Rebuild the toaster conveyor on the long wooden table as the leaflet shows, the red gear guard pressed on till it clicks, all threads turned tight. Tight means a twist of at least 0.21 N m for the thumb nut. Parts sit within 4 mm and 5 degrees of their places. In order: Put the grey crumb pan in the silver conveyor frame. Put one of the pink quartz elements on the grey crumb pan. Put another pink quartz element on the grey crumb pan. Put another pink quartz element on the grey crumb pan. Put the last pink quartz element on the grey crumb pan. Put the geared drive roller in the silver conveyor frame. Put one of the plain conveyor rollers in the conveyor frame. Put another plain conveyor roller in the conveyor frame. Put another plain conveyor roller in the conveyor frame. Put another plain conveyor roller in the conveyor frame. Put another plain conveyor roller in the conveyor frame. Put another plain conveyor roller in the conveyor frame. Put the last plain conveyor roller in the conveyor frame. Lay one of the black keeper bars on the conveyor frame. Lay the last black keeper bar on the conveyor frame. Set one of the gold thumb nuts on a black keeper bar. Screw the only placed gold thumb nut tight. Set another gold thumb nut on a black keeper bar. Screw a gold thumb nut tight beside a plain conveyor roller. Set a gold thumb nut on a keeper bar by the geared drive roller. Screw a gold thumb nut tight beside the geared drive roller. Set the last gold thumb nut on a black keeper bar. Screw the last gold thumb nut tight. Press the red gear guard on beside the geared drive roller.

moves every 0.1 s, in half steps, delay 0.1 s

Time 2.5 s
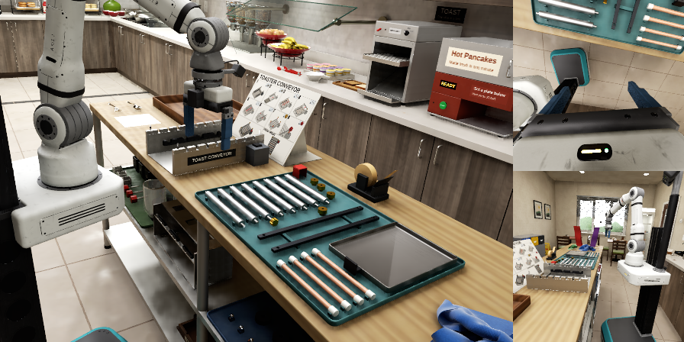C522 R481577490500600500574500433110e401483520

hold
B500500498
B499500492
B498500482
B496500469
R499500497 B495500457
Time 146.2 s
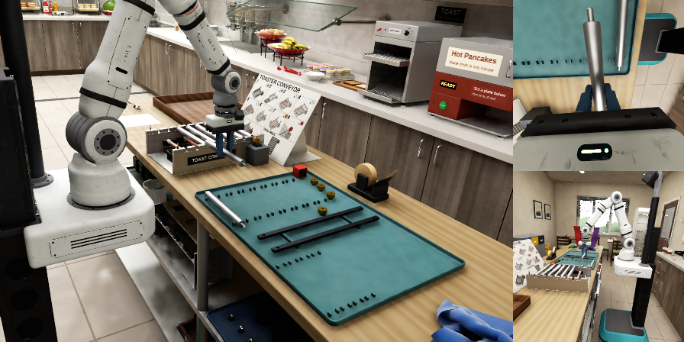C522 R484616575501600500418500442022e440489530

R433494601
R432500599
R430504598
R430504598
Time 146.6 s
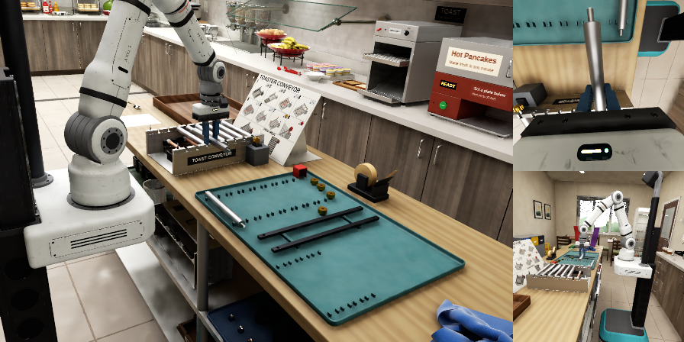C522 R469615597500600500419500441022e435491541

R433504595
R439504587
R452504568
R465504548
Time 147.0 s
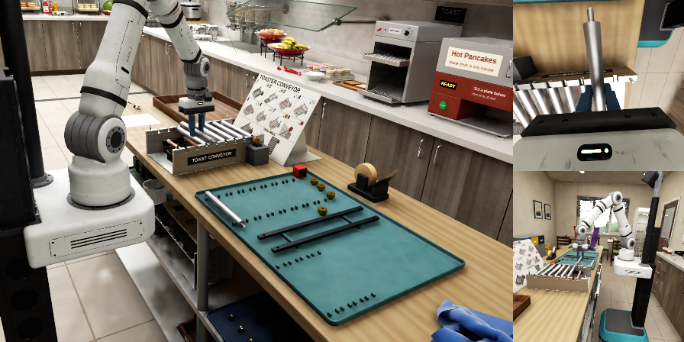C522 R457615613500600500419500441022e432494549

R483502523
R494500508
hold
hold
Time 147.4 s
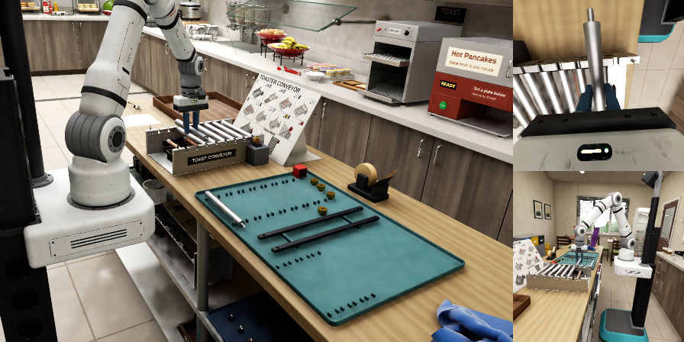C522 R453616619500600500419500441022e430496553

hold
R488502517
R474506534
R459512556
R453516565
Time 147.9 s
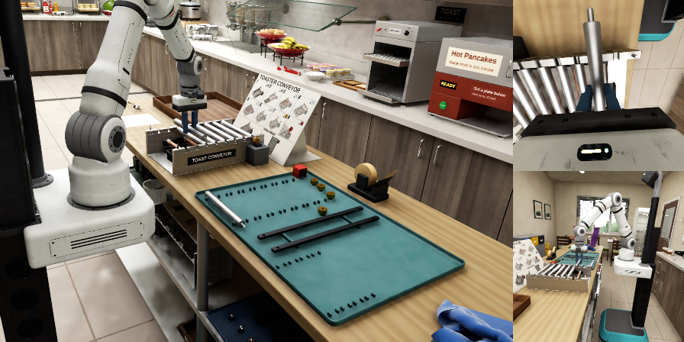C522 R450616622500600500419500441022e430497555

R461530553
R474542534
R489544515
R498536505
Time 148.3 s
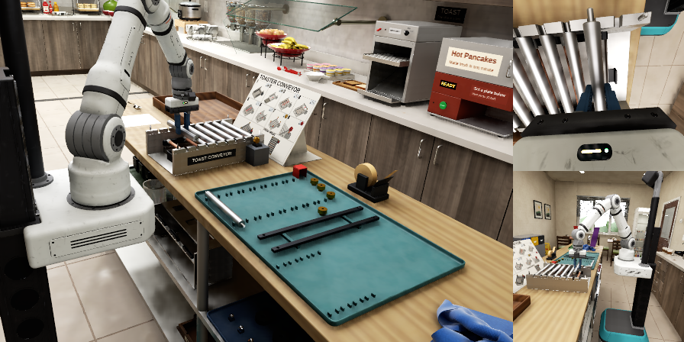C522 R442623633500600500419500441022e427504565

R501530498
R501524498
R501514498
hold
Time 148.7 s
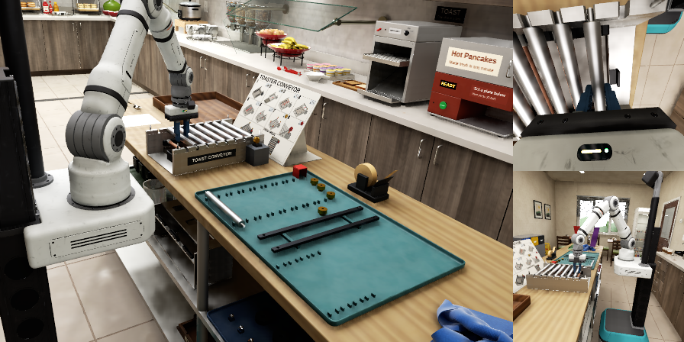C522 R442629633500600500419500441022e428506567

R500500500
hold
hold
R500500500500500500510
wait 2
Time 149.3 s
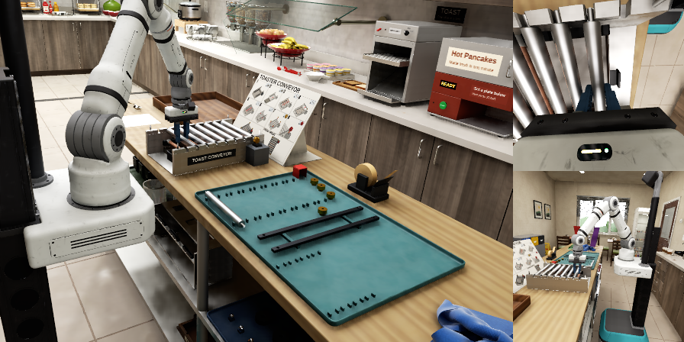C522 R442630633500600500419500441029e428507568

hold
hold
hold
hold
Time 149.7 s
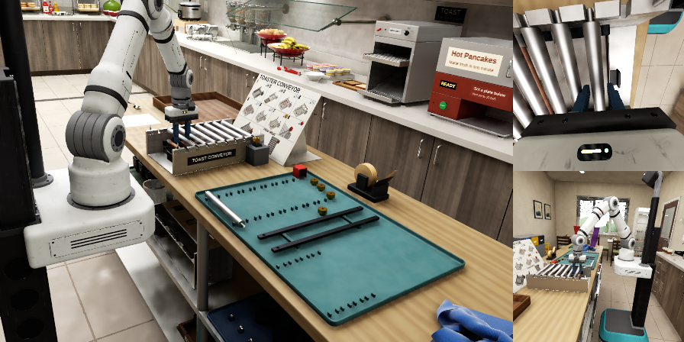C522 R442630633500600500419500441032e428507568

hold
R500496500
R500476500
R502452496
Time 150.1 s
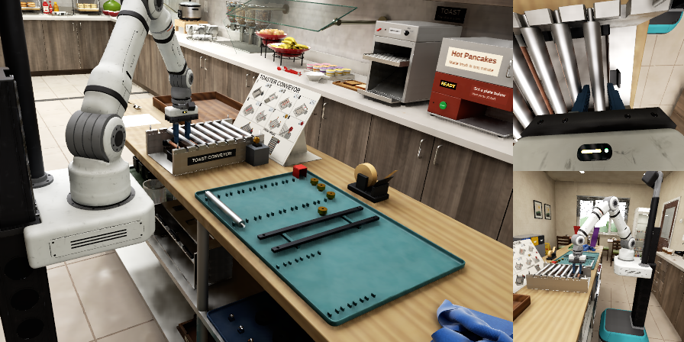C522 R442629633500600500419500441032e428506568

R511432476
R519430452500502500500
R532450424500504500500
R540476406500506500500
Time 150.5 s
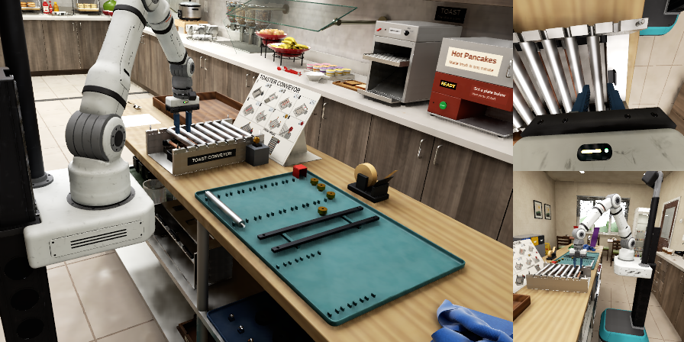C522 R445616627500600501419500442032e428497556

R546496398497506501500
R547506396497506501500
R544514397
R544520397
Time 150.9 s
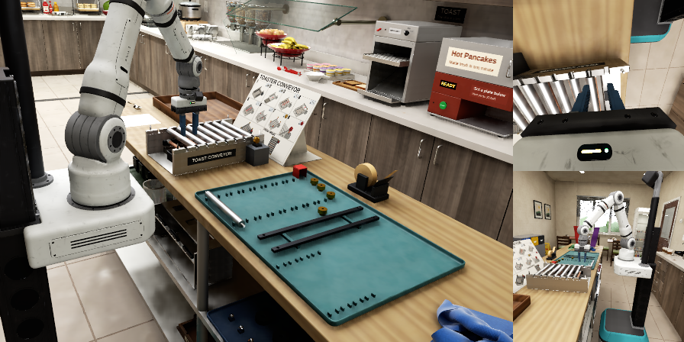C522 R453616609499600500416500445032e430493546

R543524399
R544528401498502499500
R544532401
R544534401
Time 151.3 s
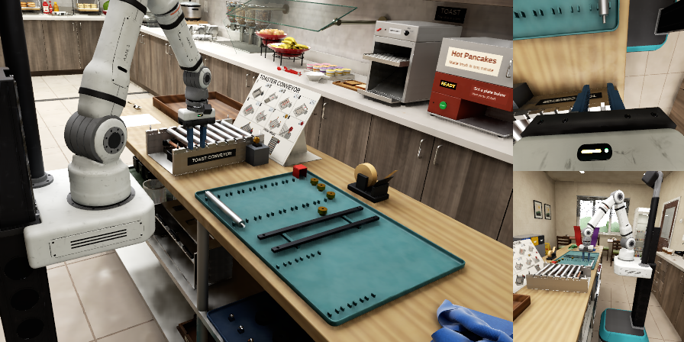C522 R462620589499600500416500446032e434490538

R542534401
R542534402
R542534407
R538532414
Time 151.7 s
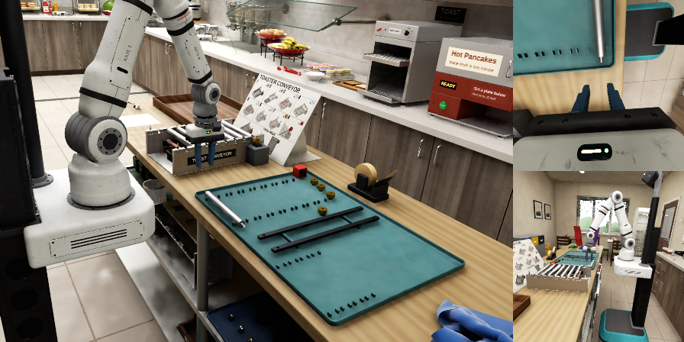C522 R471627570499600500416500446032e440490533

R529524434
R519516454
R511508476
R504502491
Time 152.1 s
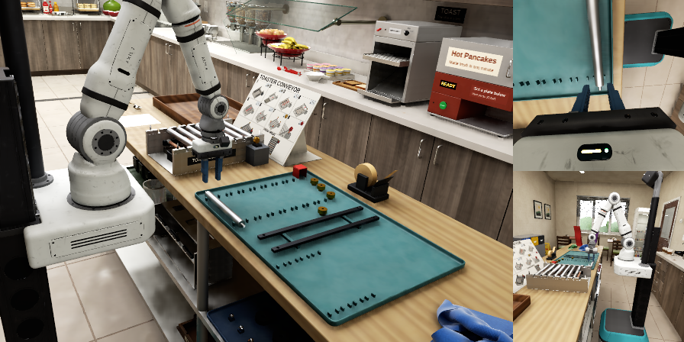C522 R477632556499600500416500446032e446491529

hold
hold
hold
hold
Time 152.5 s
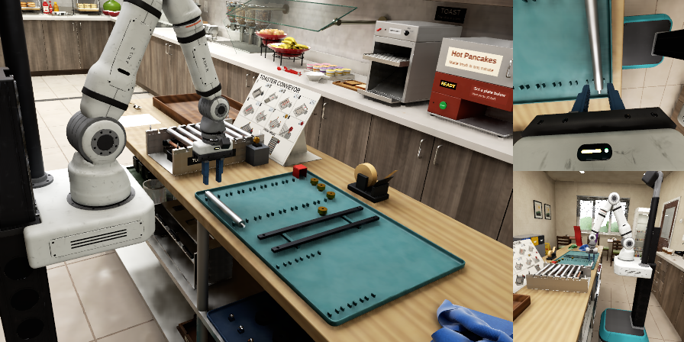C522 R478633555500600500416500446032e446491529

R514508482
R529516460
R544530436
R545538428
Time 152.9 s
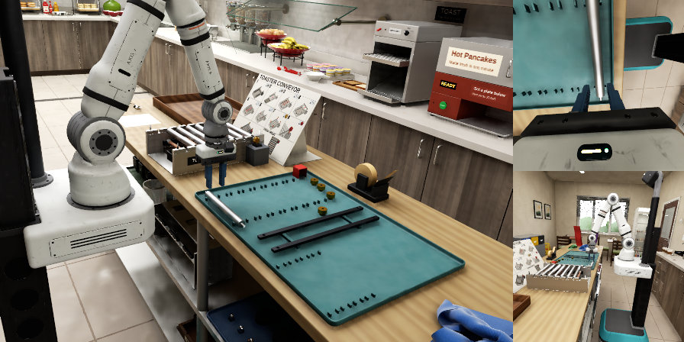C522 R482635550500600500416500446032e449491528

R536544439501500498500
R523544458
R509546480
R503542493
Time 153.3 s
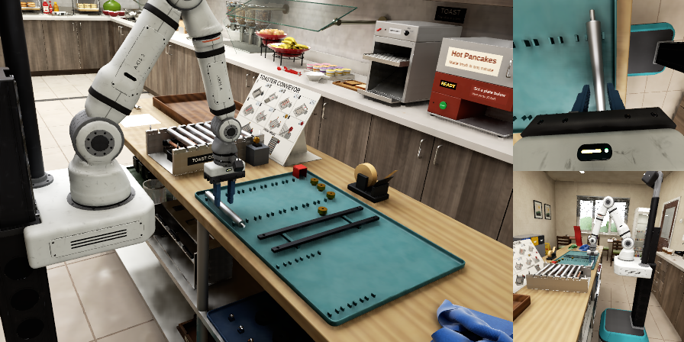C522 R488643539500600500416500446032e461496525

R500528500
R500510500500500500500
hold
hold
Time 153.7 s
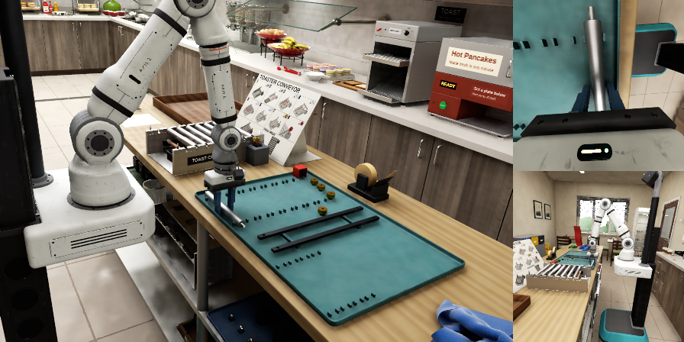C522 R489648539500600500416500446032e466500528

hold
R500500500500500500468
hold
hold
hold
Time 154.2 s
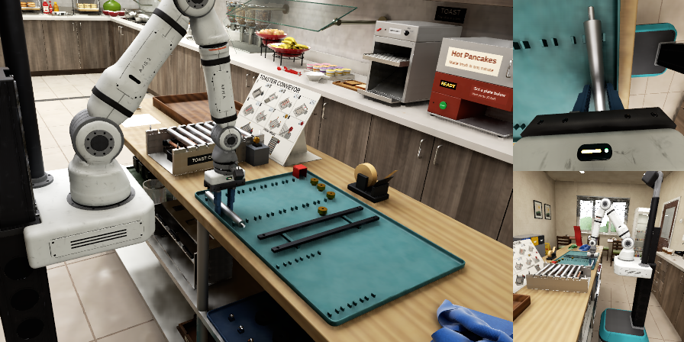C522 R489648539500600500416500446025e466500528

hold
hold
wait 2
R500472500
R501444503
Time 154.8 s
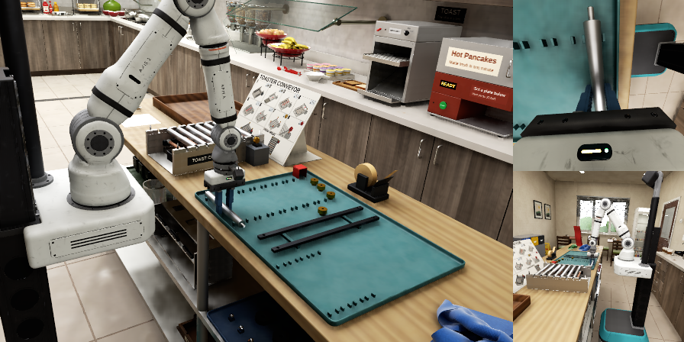C522 R488648539500600500416500446022e466500528

R495416515
R487404534500498500500
R480408559500496500500
R472420577499496502500
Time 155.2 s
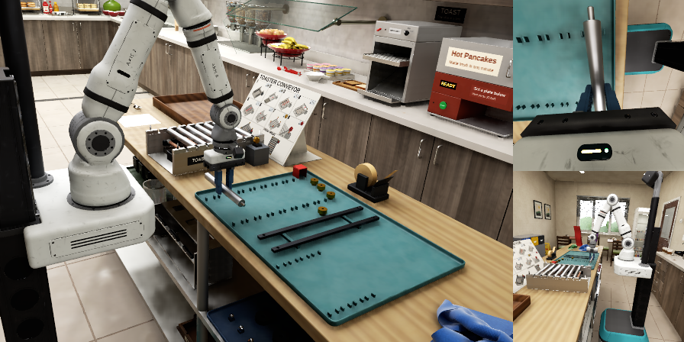C522 R487629545501600500416501445022e447489522

R465438592499494502500
R459448600
R454460602502496501500
R450468602502496501500
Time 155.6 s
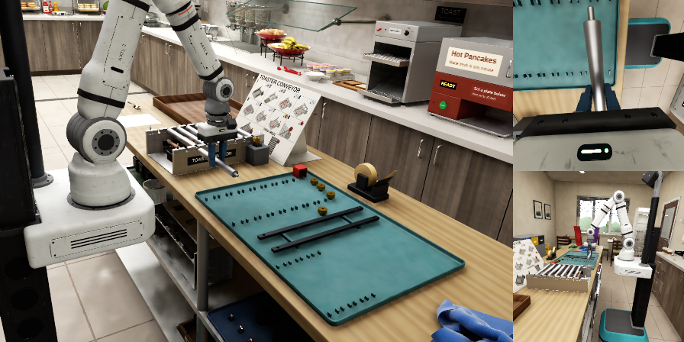C522 R480619562500600499418500443022e439487524

R443478602
R439486602
R433496599
R432502599
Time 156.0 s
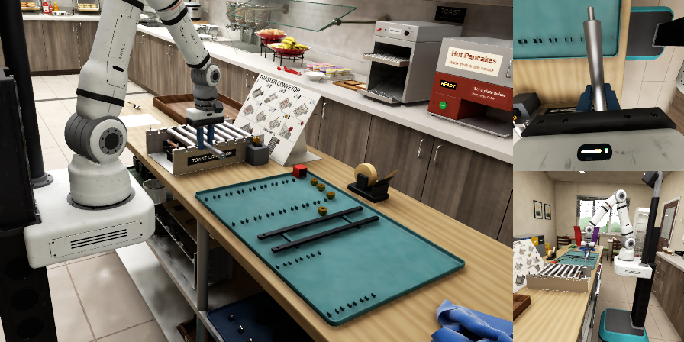C522 R466615584500600500419500442022e432487532

R430504598
R430504598
R432504592
R437504586
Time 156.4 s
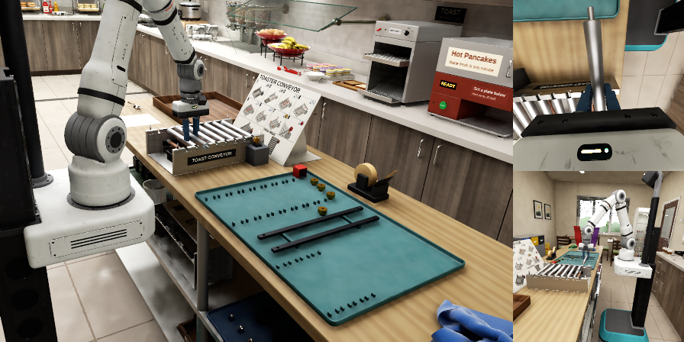C522 R452615603500600500419500442022e429490542

R452504568
R466504546
R483502523
R494502508
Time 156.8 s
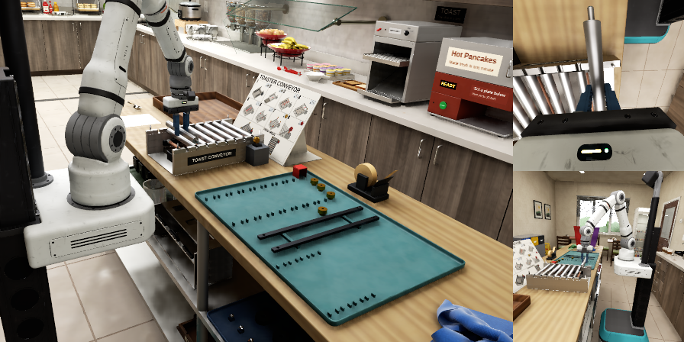C522 R445616613500600500419500442022e426493548

R499500502500498500500
hold
hold
R488502517
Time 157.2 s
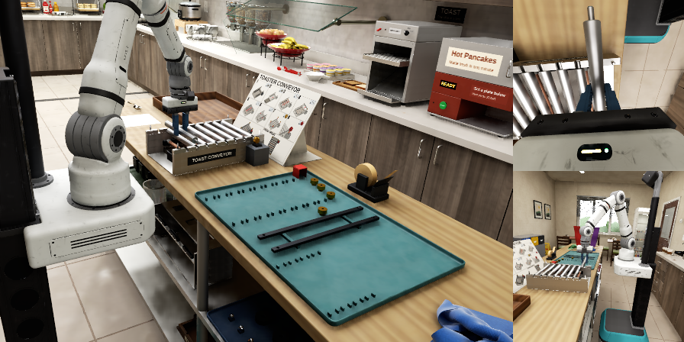C522 R444616613500600500419500441022e426493548

R475504537
R459510558
R453518565
R461532553
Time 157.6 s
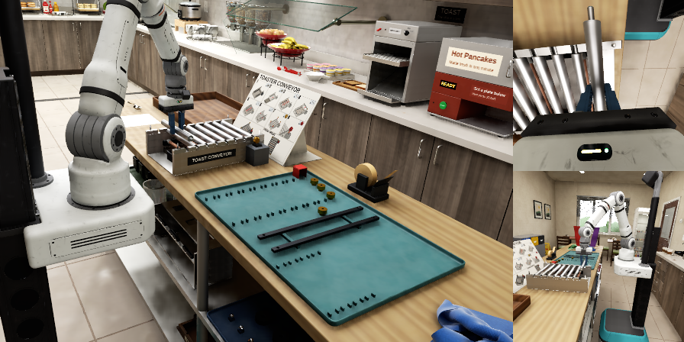C522 R439617621500600499419500441022e425495553

R476544533
R489544515
R496536505
R500528500
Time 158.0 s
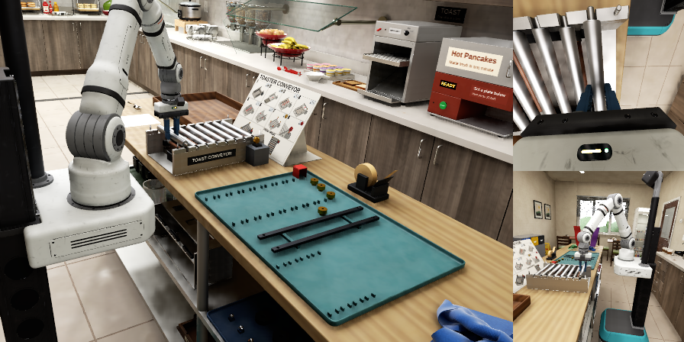C522 R434626627500600500419500441022e424502563

R501524498
R501514498
hold
hold
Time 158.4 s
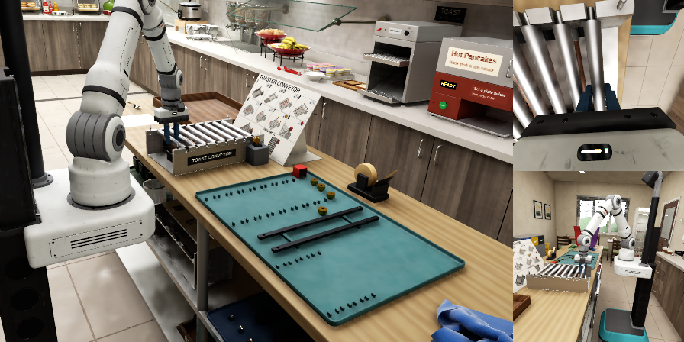C522 R434630627500600500419500441022e424503565

hold
R500500500500500500510
hold
hold
hold
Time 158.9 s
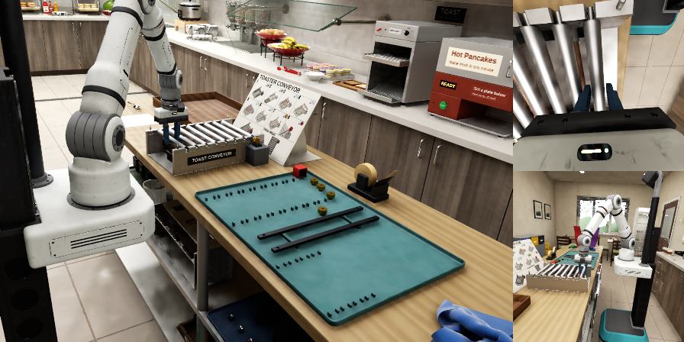C522 R434630627500600500419500441032e424503565

hold
hold
hold
hold
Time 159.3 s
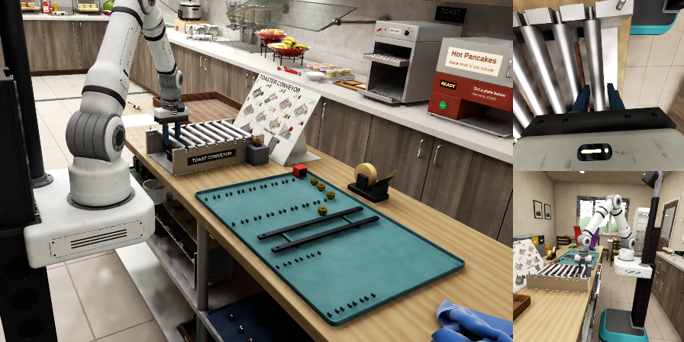C522 R434630627500600500419500441032e424503565

hold
hold
hold
R500474500
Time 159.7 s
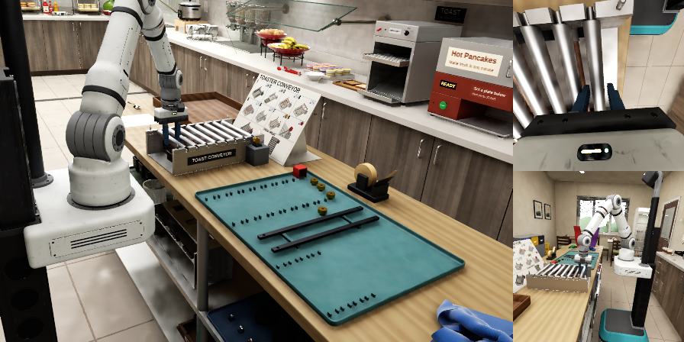C522 R434630627500600500419500441032e424503565

R503450497500500500493
R517432477500492500500
R534436449500482500500
R552456427500474500500
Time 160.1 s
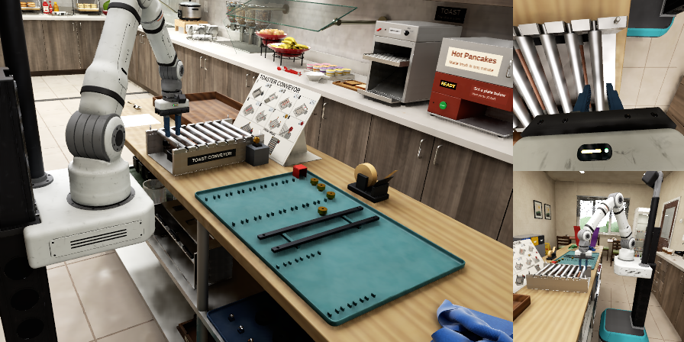C522 R436620625500600500421500438025e424499559

R562482411499470502500
R567502405499468502500
R567508405500466500500
R567510405499466497500
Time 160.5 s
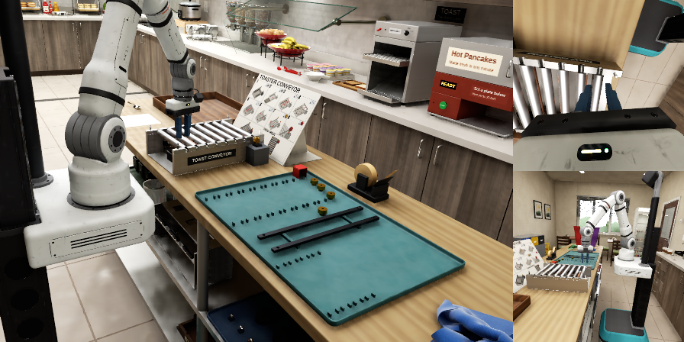C522 R449617607499600501436500423025e428492547

R567508405499466497500
R567510405498468499500
R567508405498468499500
R569508406498466499500
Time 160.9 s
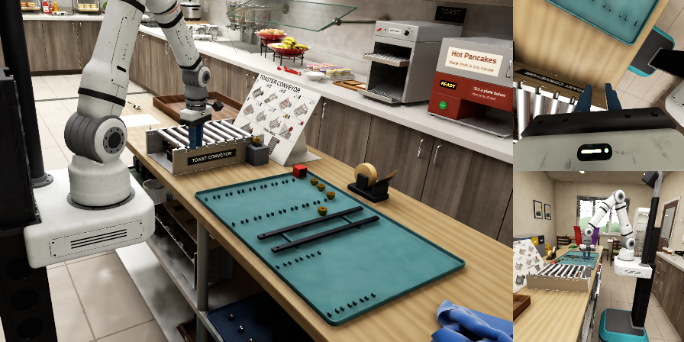C522 R462619588499600500455500410025e432489537

R567510405498466499500
R567510405500468500500
R569510406500468500500
R569508406499466497500
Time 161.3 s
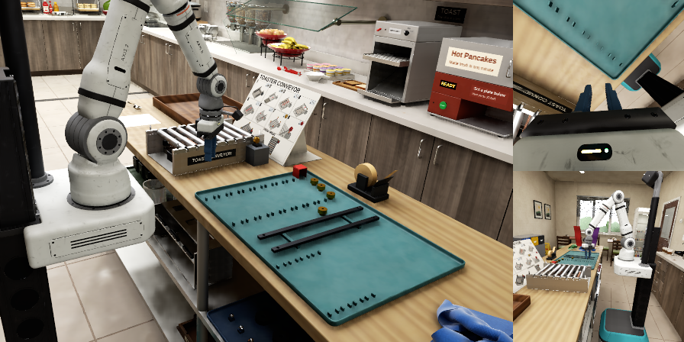C522 R478621567499600501480501402025e439488528

R569510406499466497500
R567508405498466499500
R569510404498466499500
R569510404498466499500
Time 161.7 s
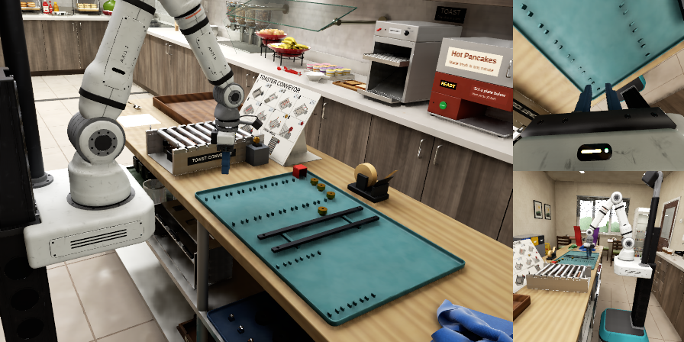C522 R491623549499600501504501400025e445488521

R569510406498468499500
R569508406498468499500
R569508404499466497500
R569510404499466497500
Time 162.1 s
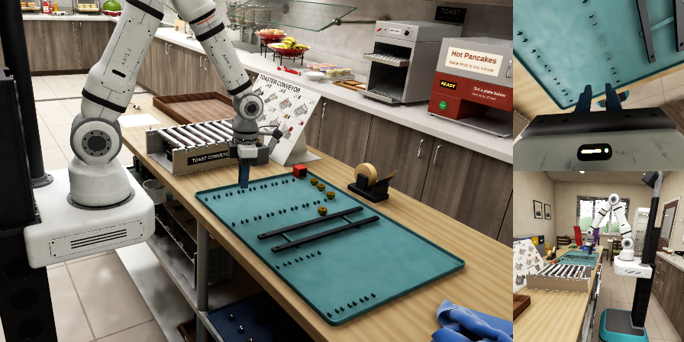C522 R503624532499600501524501403025e451490516

R569510406498468499500
R567510409498468499500
R562508416498470499500
R547506434498476499500
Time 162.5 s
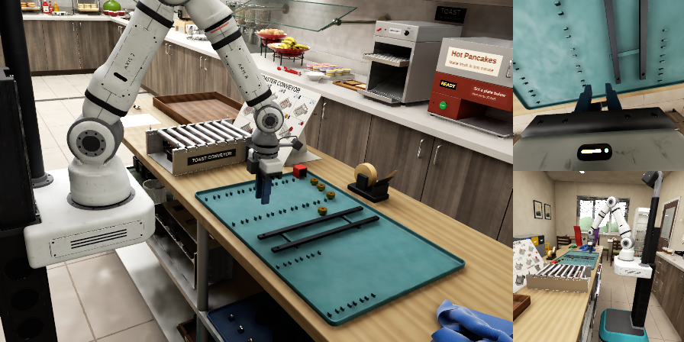C522 R517626514500600501545501411025e460493508

R534504454498484499500
R517504477
hold
hold
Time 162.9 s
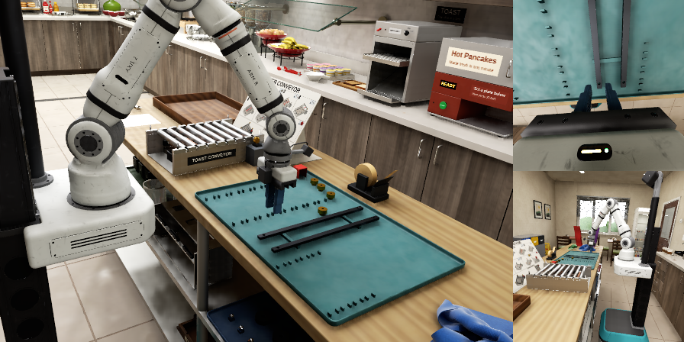C522 R523627506500600501554501416025e465496504

hold
hold
R519506511
R538512523
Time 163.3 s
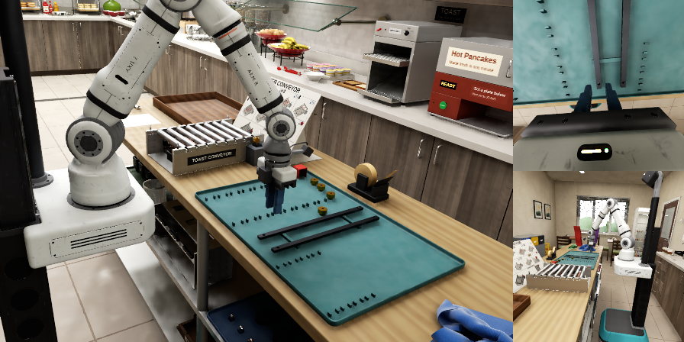C522 R523627506500600500553500415025e465496504

R560522538
R572526545
R580528551
R584530553
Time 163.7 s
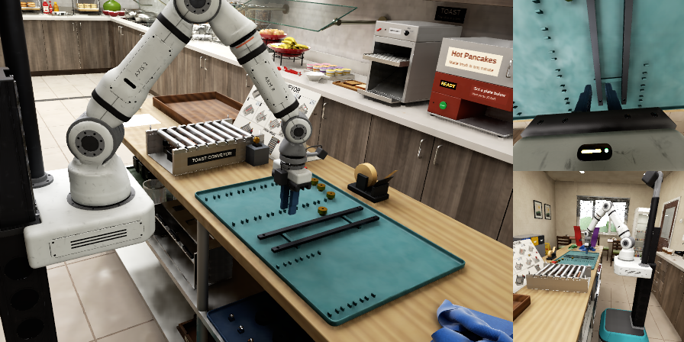C522 R535631514500600500553500415025e473501507

R582534552
R575538547
R556540536
R538540523
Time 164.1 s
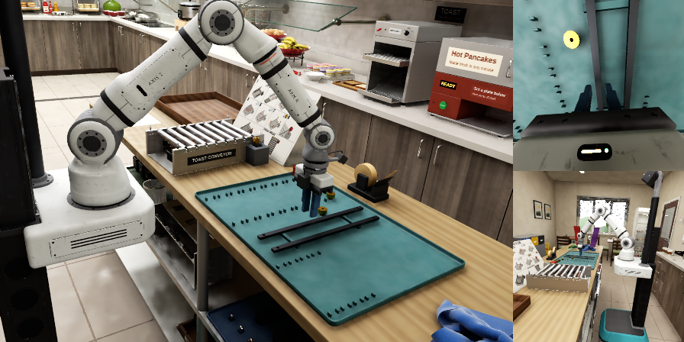C522 R551638524499600500553500415025e485513513

R519540511
R507536503
R500524500
hold
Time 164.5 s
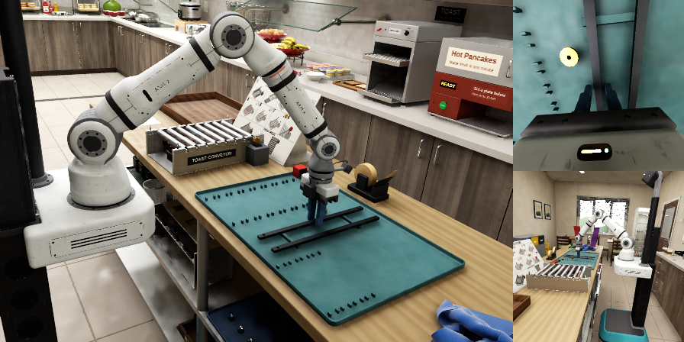C522 R554646526500600500553500415025e491520515

hold
hold
R500500500500500500475
hold
hold
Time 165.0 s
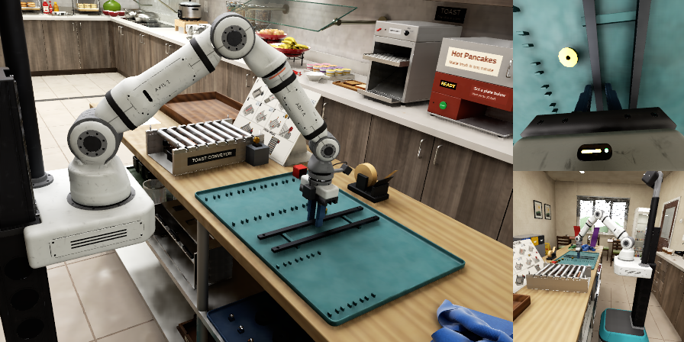C522 R554647526500600500553500415024e492521515

hold
hold
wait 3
R500474500
R497446501
